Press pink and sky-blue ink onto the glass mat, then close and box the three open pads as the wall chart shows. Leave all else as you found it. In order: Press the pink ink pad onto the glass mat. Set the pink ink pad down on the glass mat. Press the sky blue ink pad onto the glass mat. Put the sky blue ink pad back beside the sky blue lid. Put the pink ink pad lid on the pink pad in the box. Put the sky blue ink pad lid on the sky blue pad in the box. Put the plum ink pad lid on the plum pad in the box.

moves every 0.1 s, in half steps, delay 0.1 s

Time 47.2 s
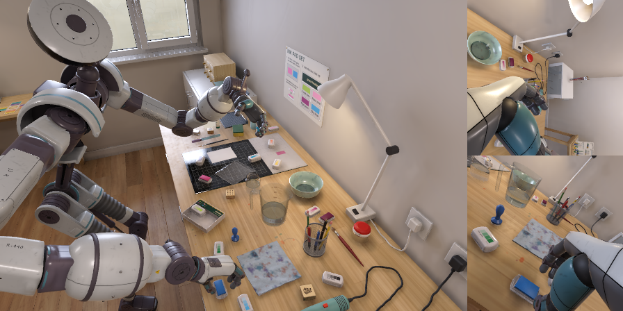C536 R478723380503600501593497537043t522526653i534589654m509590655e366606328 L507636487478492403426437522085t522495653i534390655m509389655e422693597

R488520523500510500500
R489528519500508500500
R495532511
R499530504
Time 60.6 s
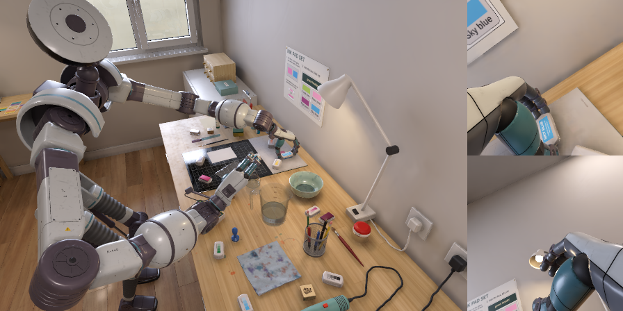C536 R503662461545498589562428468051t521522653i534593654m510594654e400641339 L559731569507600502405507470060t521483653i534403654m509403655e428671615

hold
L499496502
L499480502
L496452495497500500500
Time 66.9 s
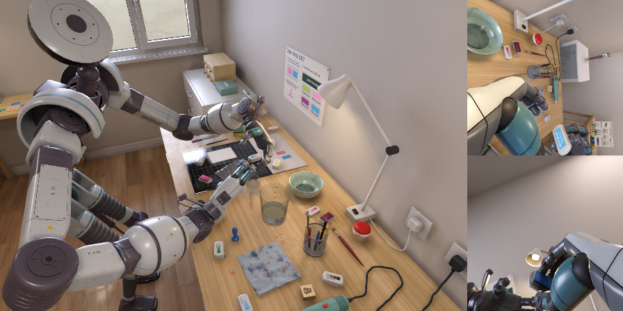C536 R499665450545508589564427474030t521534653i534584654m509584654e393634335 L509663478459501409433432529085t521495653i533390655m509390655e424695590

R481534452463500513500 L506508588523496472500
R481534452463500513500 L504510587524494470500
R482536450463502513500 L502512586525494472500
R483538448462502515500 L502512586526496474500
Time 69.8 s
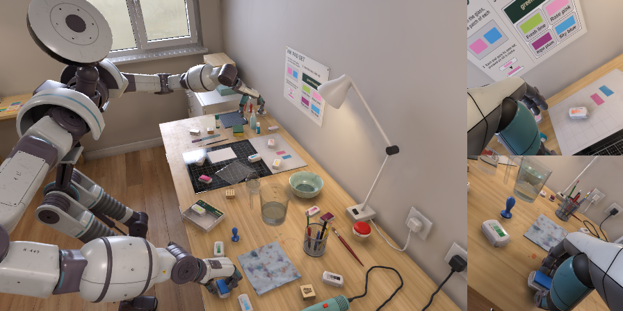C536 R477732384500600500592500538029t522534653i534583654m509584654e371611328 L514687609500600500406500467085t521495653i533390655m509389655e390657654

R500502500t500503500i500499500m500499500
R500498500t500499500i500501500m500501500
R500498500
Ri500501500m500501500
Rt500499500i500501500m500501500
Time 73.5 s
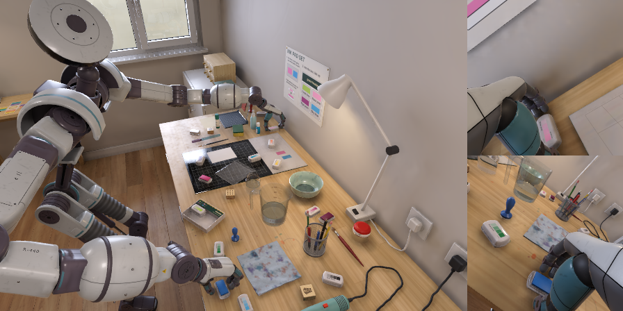C536 R477732384500600500592500538045t521525653i534591655m509591654e371611328 L551733647500600500405500468073t522489653i533395655m509395654e412669635

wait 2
Lt500498500i500501500m500502500
L499502502t500495500i500504500m500505500
hold
Lt500495500i500504500m500505500
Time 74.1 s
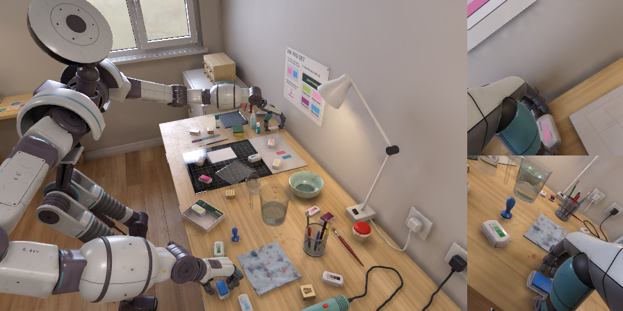C536 R477732384500600500592500538045t521525653i534591655m509591654e371611328 L551733647500600500405500468071t521488653i533396655m509397654e412669635

Lt500496500i500504500m500505500
Lt500496500i500505500m500505500
L500502500t500496500i500505500m500505500
Lt500501500i500505500m500499500
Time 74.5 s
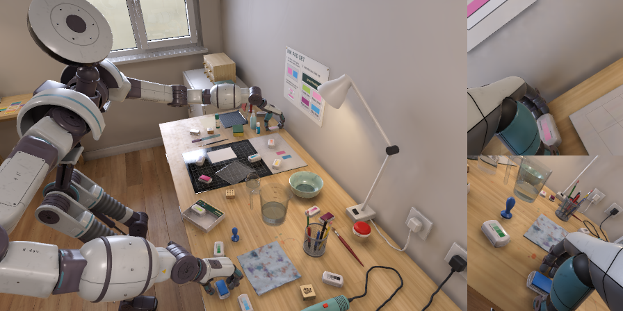C536 R477732384500600500592500538045t521525653i534591655m509591654e371611328 L551733647500600500405500468062t522484653i533401655m509403654e412669635

Li500505500
Lt500498500i500501500m500501500
Lt500493499i500502499m500504499
Lt501489499i500503499m500506499
Lm500504499
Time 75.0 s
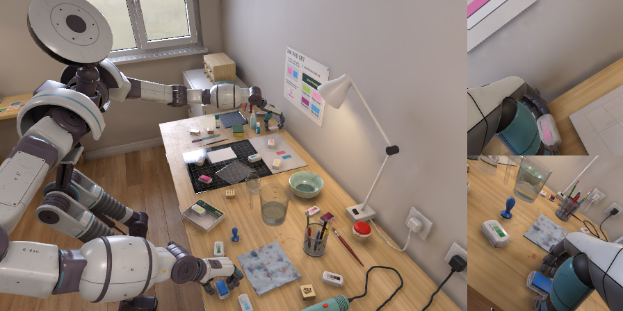C536 R477732384500600500592500538045t521525653i534591655m509591654e371611328 L551733647500600500405500468060t521484653i534404655m509404654e412669635

Li500504500m500505500
L500498500e498492506
L500478500
L500454497
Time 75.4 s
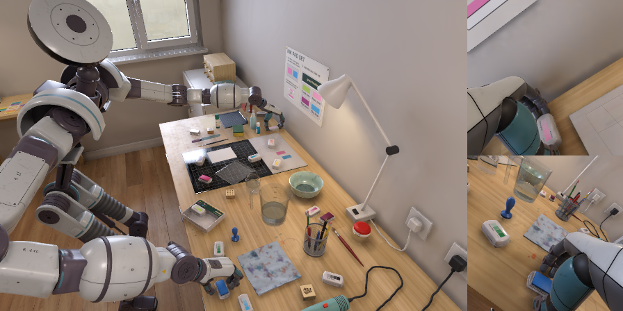C536 R477732384500600500592500538045t521525653i534591655m509591654e371611328 L550733647500600500405500468059t522483653i534404655m509404655e412668635

L497428483
L492414470500502500500
L489410460
L485414449499504502500
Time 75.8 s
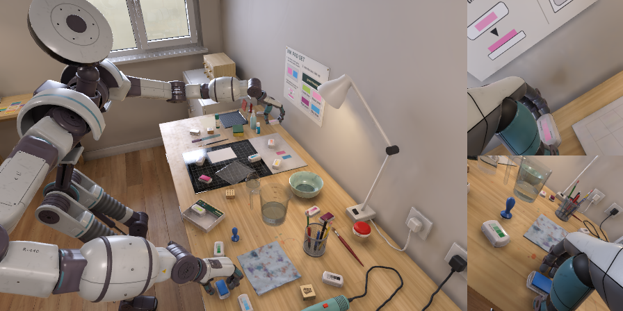C536 R477732384500600500592500538045t521525653i534591655m509591654e371611328 L550717643501600501405501469059t522483653i534404655m509404655e410665639

L477434436499506502500e487484518
L469456423499506502500e484492516
L460482412499508502500e479504512
L452498409499512502500
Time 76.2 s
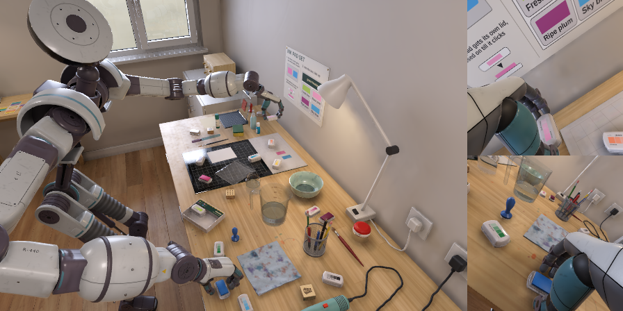C536 R477732384500600500592500538045t521525653i534591655m509591654e371611328 L544704628501600500404501472059t522483653i534404655m509404655e407662643

L447506410499514502500
L443506412499516502500
L439508414499516502500
L436508417499516502500
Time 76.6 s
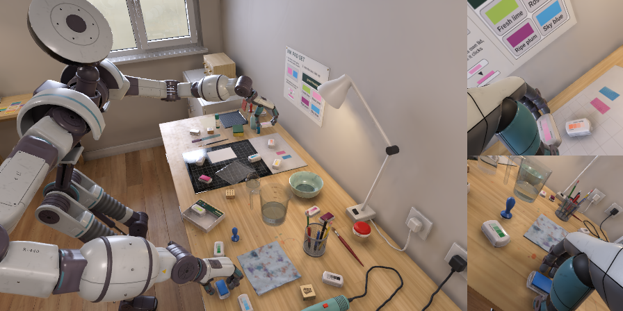C536 R477732384500600500592500539045t521525653i534591655m509591654e371611328 L533705608501600501402501482059t522483653i534404655m509404655e401665645

L432506419499518502500e472504515
L430506420499520502500e472502515
L429506424499520502500e473504513
L427508423498520503500e475506511
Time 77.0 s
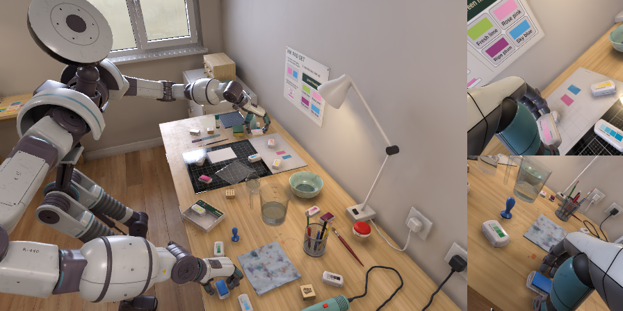C536 R477732384500600500592500538045t521525653i534591655m509591654e371611328 L519706591501600501400501495059t522483653i534404655m509404655e395666648

L426506425498520503500e476504510
L424504428499522502500e476504510
L423508429499522502500e476504510
L423510429499522502500
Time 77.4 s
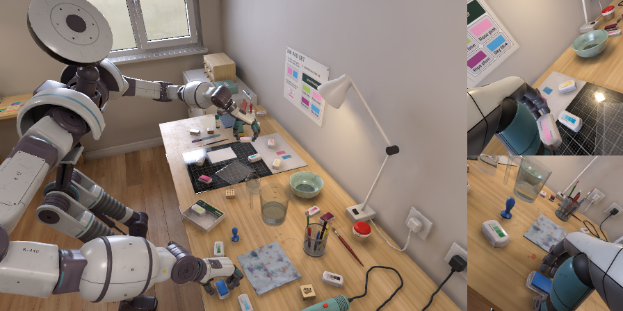C536 R477732384500600500592500539045t521525653i534591655m509591654e371610328 L503707575501600501401501511059t522483653i534404655m509404655e389667650

L423514432499522502500
L422524434499522502500
L424532435499522502500
L424534438499522502500
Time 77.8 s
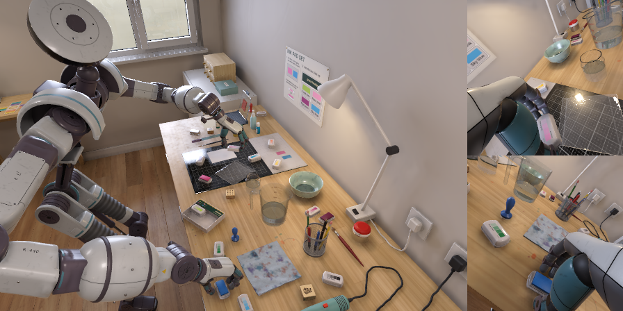C536 R477732384500600500592500538045t521525653i534591655m509591654e371611328 L487711560501600501404501526059t522483653i534404655m509404655e384669651

L423534439499522502500e483512500
L423534439499522502500e484512498
L423534439499522502500e484518496
L425532443499520502500e485520494
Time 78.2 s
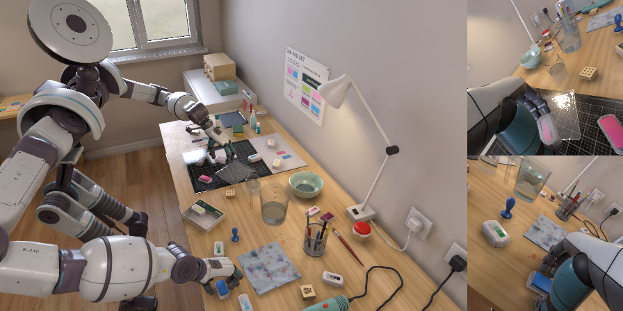C536 R477732384500600500592500538045t521525653i534591655m509591654e371611328 L471718546501600500409501542059t522483653i534404655m509404655e380673651

L441526455499516502500
L462516470499512502500
L481510486
hold
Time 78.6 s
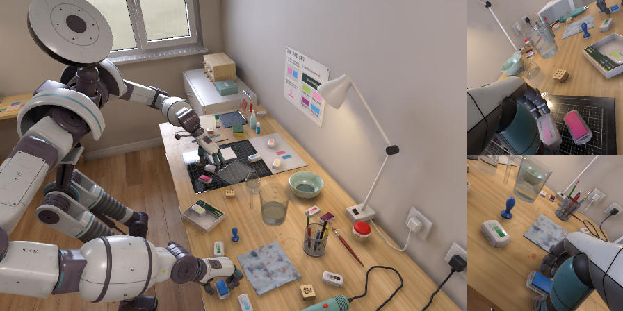C536 R477732384500600500592500538045t521525653i534591655m509591654e371611328 L459723537500600500414500551059t522483653i534404655m509404655e377676649

hold
hold
hold
L485498479
L469500461
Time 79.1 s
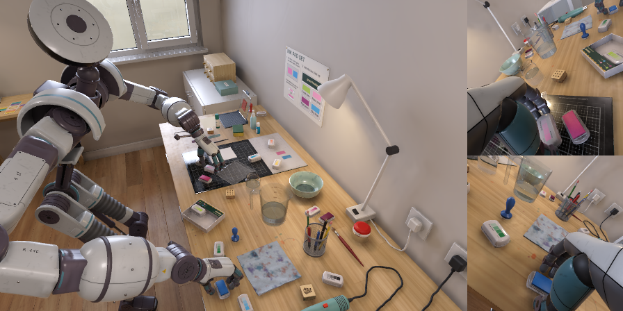C536 R477732384500600500592500538045t521525653i534591655m509591654e371611328 L459723537500600500414500551059t522483653i534404655m509404655e377677649

L464504454
L468506459502500501500
L480510473
L493514490
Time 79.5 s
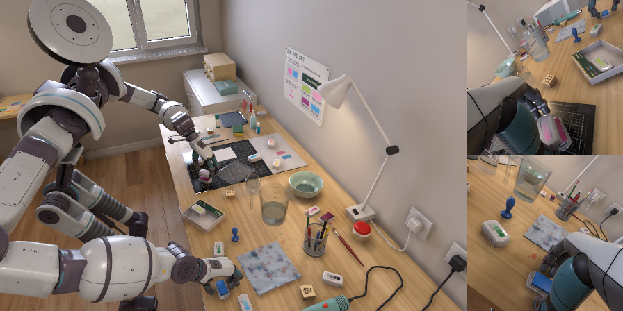C536 R477732384500600500592500538045t521525653i534591655m509591654e371611328 L453724529500600500414500551059t522483653i534404655m509404655e378683644

L500516500
L502514501
L500508500
hold
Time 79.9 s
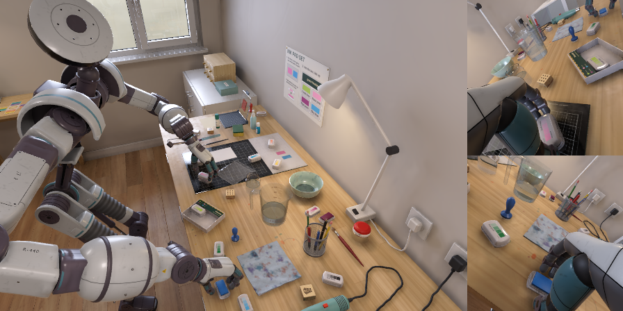C536 R477732384500600500592500539045t521525653i534591655m509591654e371611328 L452726527499600500414499551059t522483653i534404655m509404655e378685643

hold
Li499504499m500505498
L500502500t501489499i498505499m500506498
L500506500t501483498i498508499m500508497
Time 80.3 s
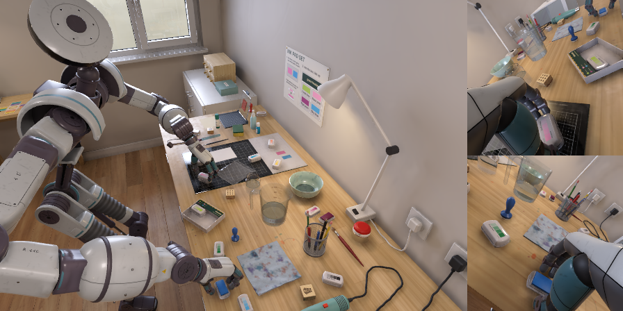C536 R477732384500600500592500538045t521525653i534591655m509591654e371611328 L452727527499600500414499551058t522483653i534404654m509405654e378685643

L500512500t501482498m500508498
L500514500t501482498i499508499m500509498
L500514500
L500512500
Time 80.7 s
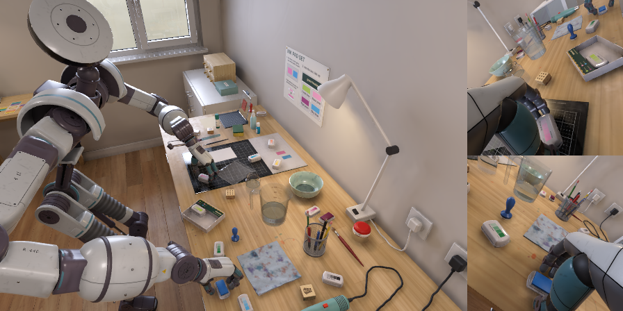C536 R477732384500600500592500538045t521525653i534591655m509591654e371611328 L452729527499600500414499552058t522483653i533405654m509405654e377685643

L500514500
L500514500
L500514500
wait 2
L500518500
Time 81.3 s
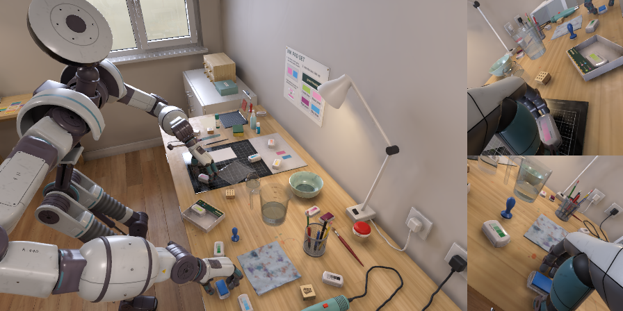C536 R477732384500600500592500538045t521525653i534591655m509591654e371611328 L452730527500600500414500551058t522483653i533405654m509406654e377686643

L500520500
L499520502
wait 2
L500498500t501484498i500507499m500507499e502492504
L500476500t501486499i500506500m500506500e511486505
L503458500t501487499m500506499
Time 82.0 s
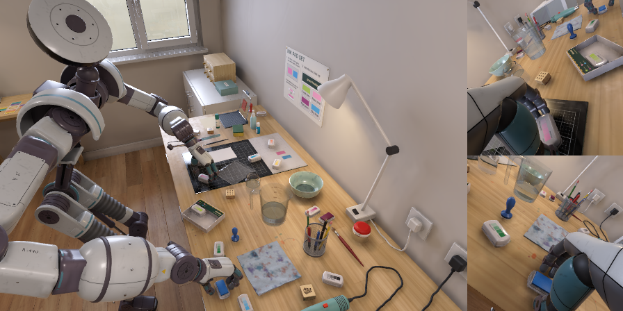C536 R477732384500600500592500538045t521525653i534591655m509591654e371611328 L452729527499600500414499551058t521483653i533405654m509405654e377685643

L501448491t500488499i500505500m500506499
L504456461500504500500t500489499
L508472427500508500500m500505499
L513486406500508500500t501490499
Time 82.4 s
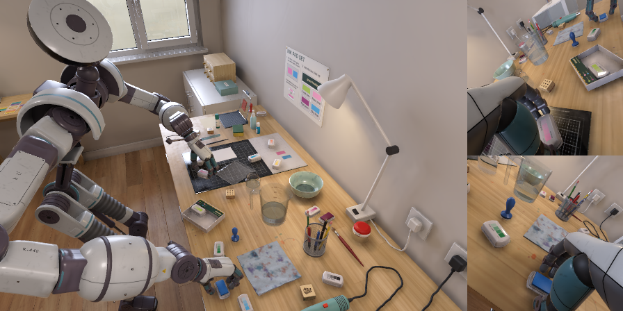C536 R477732384500600500592500538045t521525653i534591655m509591654e371611328 L452720524500600500415500552058t521483653i534405655m509405655e383685641

L514492402500508500500e574540415
L512496401500508500500e571534415
L511498402500510500500
L511498402500510500500
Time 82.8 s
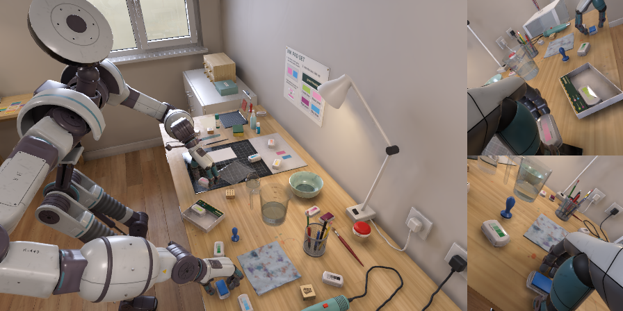C536 R477732384500600500592500538045t521525653i534591655m509591654e371611328 L456718503499600500418499557058t522483653i534405655m509405655e398694624

L512500401500508500500
L512504401498508499500
L512506405498508499500e543512420
L508504427498508499500
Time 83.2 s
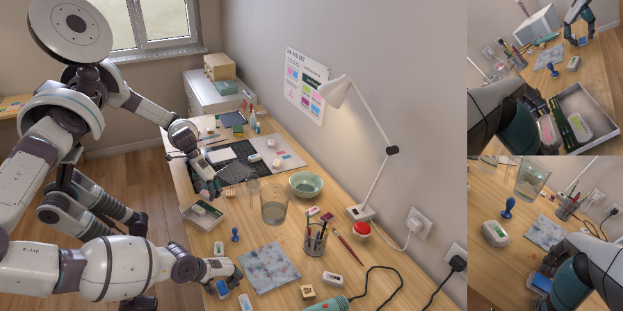C536 R477732384500600500592500538045t521525653i534591655m509591654e371611328 L459718482499600500422499563058t522483653i534405655m509405655e410699604

L505502452
L501502478498502499500
hold
hold
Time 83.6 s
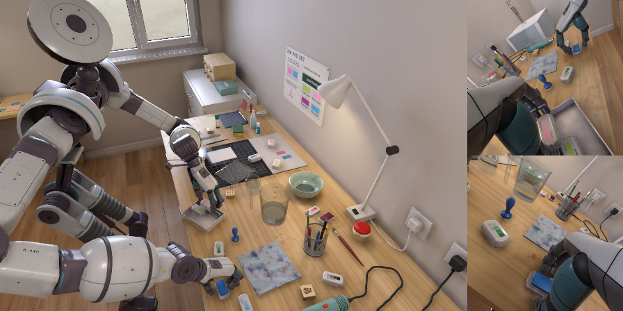C536 R477732384500600500592500538045t521525653i534591655m509591654e371611328 L460719470499600500425499566058t522484653i534405655m509405655e416700594

hold
hold
L505508476
L509514457502500501500
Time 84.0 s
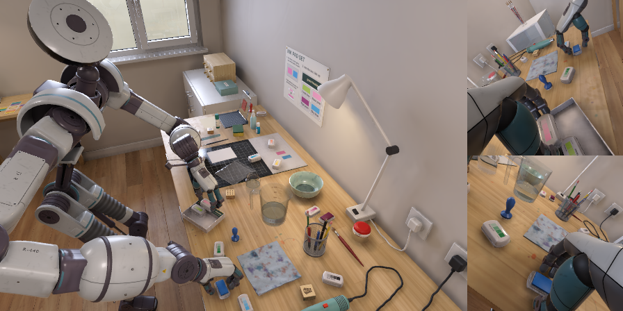C536 R477732384500600500592500538045t521525653i534591655m509591654e371611328 L460719471500600500425500566058t522484653i534405655m509405655e415700594

L508520459
L507520473
L503520490
L500516497
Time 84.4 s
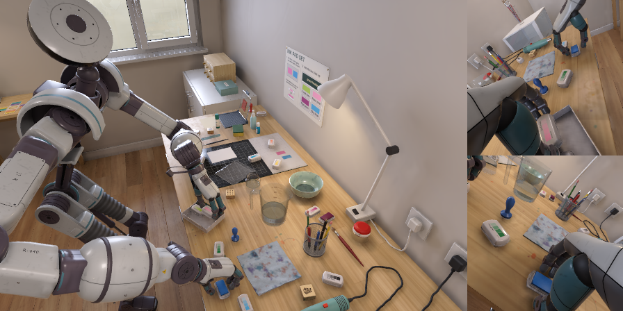C536 R477732384500600500592500538045t521525653i534591655m509591654e371611328 L462723463499600501425498566058t522484653i534405655m509405655e417702587

L499518502
L500516500
L500510500
hold
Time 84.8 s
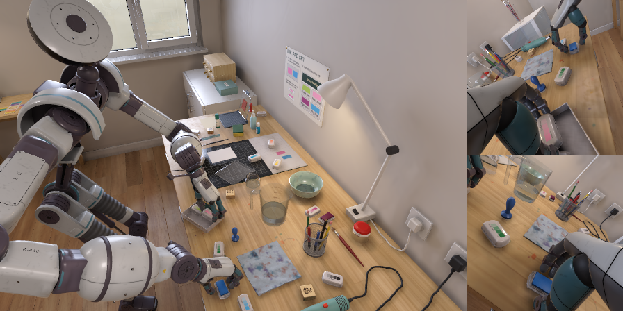C536 R477732384500600500592500539045t521525653i534591655m509591654e371611328 L462727463499600501425499566058t522484653i534405655m509405655e416703587

hold
L500500500t501493500i499503499m500504499
Lt500498500i500501500m500501500
Lt500501500i500499500m500499500
L500498500
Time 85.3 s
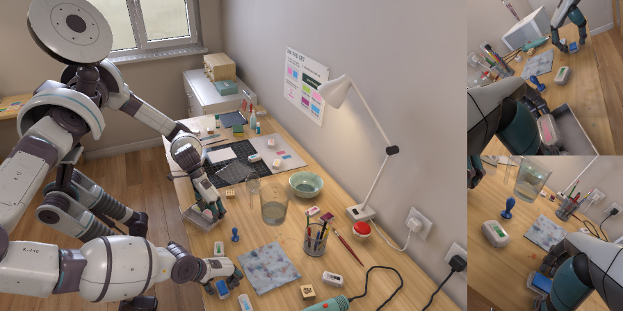C536 R477732384500600500592500538045t521525653i534591655m509591654e371611328 L462727463499600501425499566059t522484653i534405654m509405654e415703587

Li500499500m500499500
Lt500501500i500499500m500499500
Lt500503500i500497500m500497500
Lt500506500i500492500m500491500
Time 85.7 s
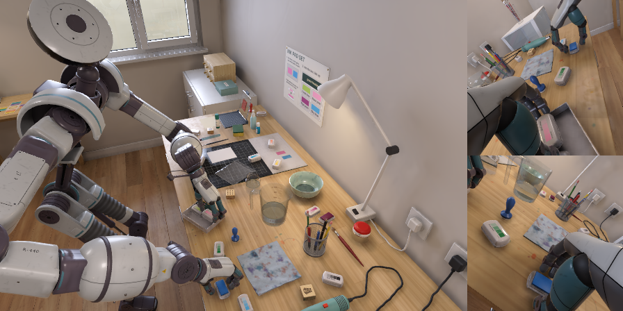C536 R477732384500600500592500538045t521525653i534591655m509591654e371611328 L462727463499600501425499566062t522486653i534403655m509403654e416703587

Lt500504500i500493500m500493500
Lt500501500
R500496500t500502500i500498500 L500496500t500499500
R500476500i500499500 L500474500
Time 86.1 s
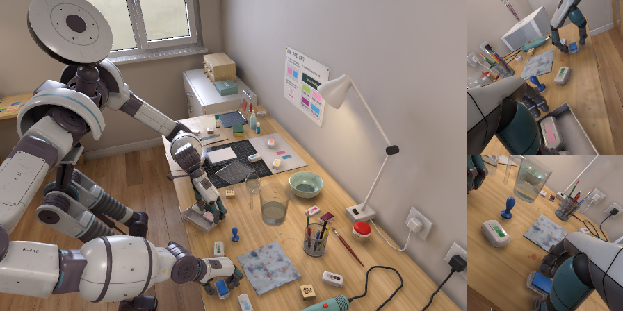C536 R477732384500600500592500538045t521525653i534591655m509591654e371611328 L462727463499600501425499566074t522490653i534396655m509396654e416703587

R506456495t500508499i499497500m500497500 L500448503t500499500e524482498
R534458473t500501500i500499500m500498501 L502434518500496500500e525476506
R562476448500502500500t500504500i500497500m500498500 L505436538500492500500e516478522
R580488434t500497500i500501500m500500501 L512448563500488500500
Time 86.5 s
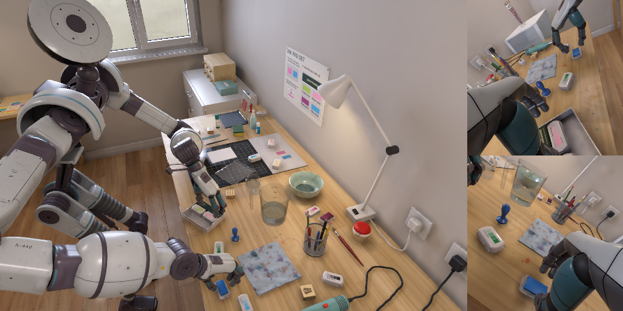C536 R480725382500600500592500538038t522530653i533588655m509589654e370608328 L462717464499600500424499565073t522489653i534396655m509396654e419700587

R581492432i500501500 L515460585502486501500
R562494448t500497500 L515464595502484501500
R539496466m500500499 L513462598500482500500
R518498481498502499500 L511464597500482500500e479476571
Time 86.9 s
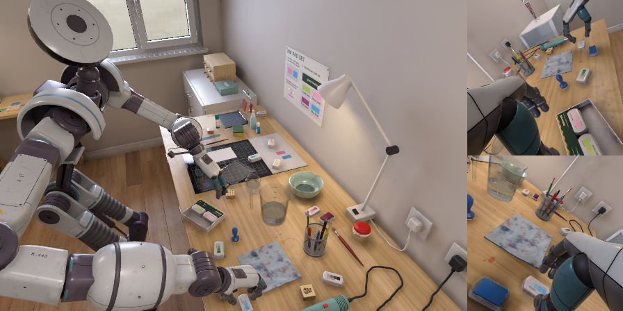C536 R496723369499600501593500538041t521528653i533589655m509589655e376614329 L465707481499600500418499557073t522489653i534396655m509396654e417697599

L513466595500482500500e479472571
L515466595500482500500e477470570
L514470597502482501500
L513472598503482500500
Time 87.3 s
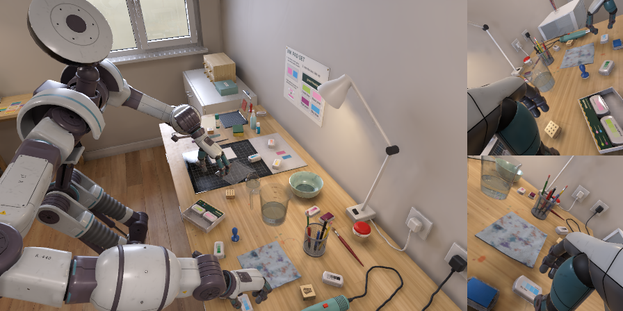C536 R498723367500600500593500537041t521527653i533589655m509589654e377615329 L467699501500600499411500545073t522489653i534396655m509396654e411691614

L512474600502482501500
L514478601502482501500
L512482600500480500500
L512484600500480500500e452464567
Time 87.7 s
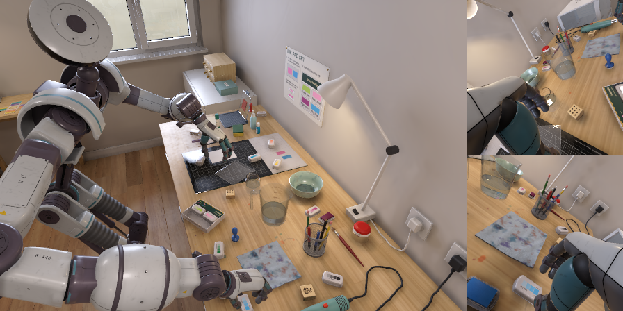C536 R498723367500600500593500537041t521527653i533589655m509589654e377615329 L469694523500600500405500533073t522489653i534396655m509396654e402685629

L512484600502480501500e450460565
L514486601503478500500e450458560
L511486601501478498500
L511488601500480500500
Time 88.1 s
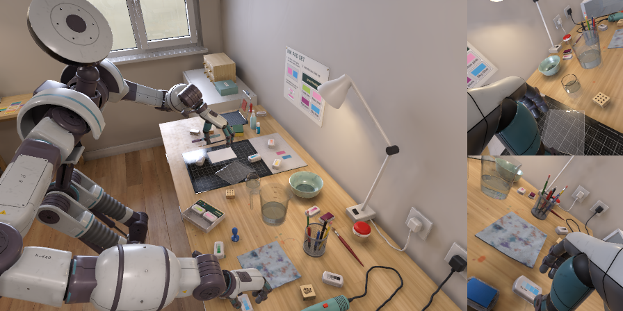C536 R498722367500600500593500537041t521527653i533589655m509589654e377615329 L471690545500600500402500518073t522489653i534396655m509396654e391677643

L511486597502480501500
L509490576502484501500
L507492549500490500500
L502498524
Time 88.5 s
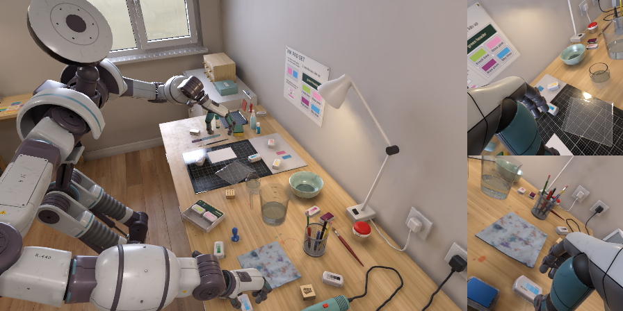C536 R498723367500600500593500537041t521527653i533589655m509589654e377615329 L473688565500600500400500504073t522489653i534396655m509396654e379669653

hold
hold
hold
R496512512500506500500
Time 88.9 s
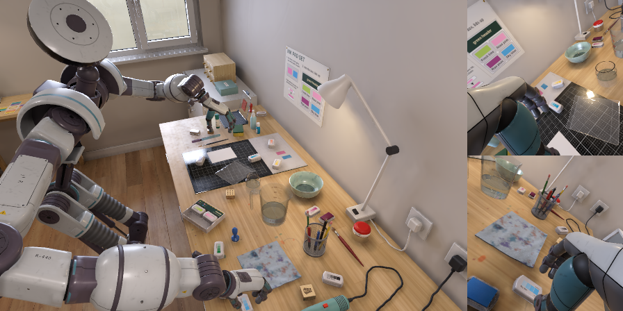C536 R498723367500600500593500537041t521527653i533589655m509589654e377615329 L473687568500600500400500502073t522489653i534396655m509396654e377667654

R492524521500510500500
R492538519500508500500
R495542506500506500500
R499538502
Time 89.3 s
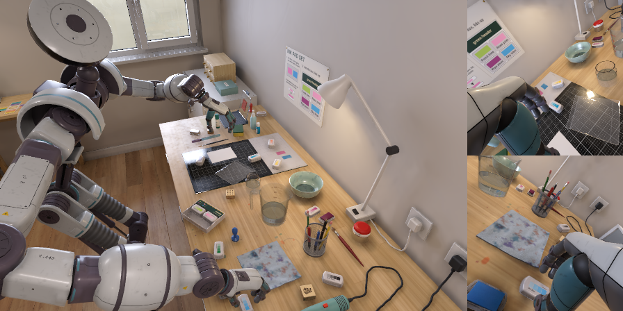C536 R497727370500600500595500532041t521527653i534589655m509589654e378617329 L473687568500600500400500502073t522489653i534396655m509396654e377668654

R500528500
R499516502
hold
R498504499 L500500500
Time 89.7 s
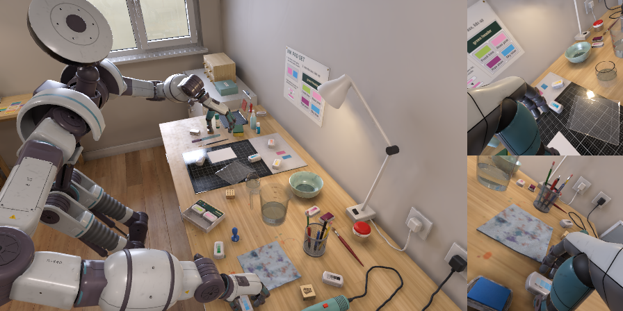C536 R497733370500600500595500531041t521527653i533589654m509589654e379619330 L473687568500600500400500502073t522489653i534396655m509396654e377667654

hold
Rt500501500i500499500m500499500
R498502499t500504500i500496500m500496500
R500500500
Rt500504500i500496500m500496500
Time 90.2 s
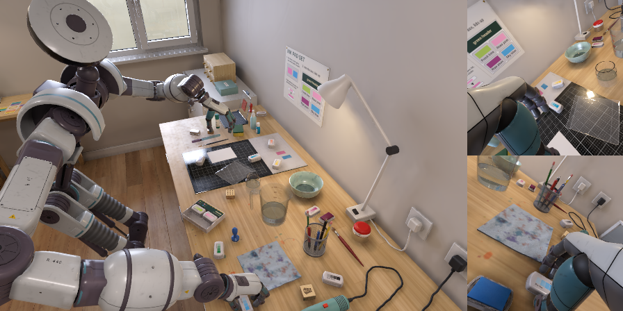C536 R497733370500600500595500531039t521528653i534588654m509587654e379619330 L473687568500600500400500502073t522489653i534396655m509396654e377668654

R501500498t500503500i500496500m500496500
Rt500503500i500496500m500496500
Rt500499500i500495500m500501500
Rt500502500i500499500m500500499
